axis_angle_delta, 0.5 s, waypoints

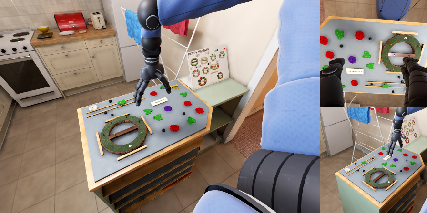R 635 -283 245, 0 0 -100, 0 100 0, 152, tips 0 -92 177, 15 90 178, -15 90 178. Base. Camera 130 -46 682, 65 -35 -68, -48 -88 0

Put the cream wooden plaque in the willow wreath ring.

position: 1.3 -0.9 0.2; rotation: 0.02 0.01 -1.00 6.8; gripper: 13.3; thumb: 0.0 1.4 -0.1; index: 0.0 -1.4 -0.1; middle: 0.0 -1.4 -0.1
base: 0.0 0.0 0.0
